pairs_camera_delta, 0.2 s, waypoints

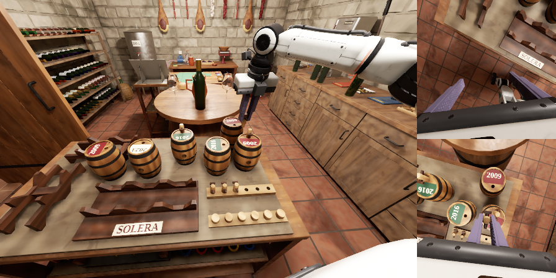R 144 -87 553, -4 65 76, 98 -11 15, 19. L -450 211 199, 0 78 63, 77 -39 49, 128. Base. Head -19 39. Camera 560, 0 -78 -63

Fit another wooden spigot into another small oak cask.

R: position x=-5 y=-27 z=+55 rotation rx=+0.7 ry=-1.2 rz=-0.9 grip=-19 | L: position x=+0 y=+0 z=+0 rotation rx=+0.0 ry=+0.0 rz=-0.1
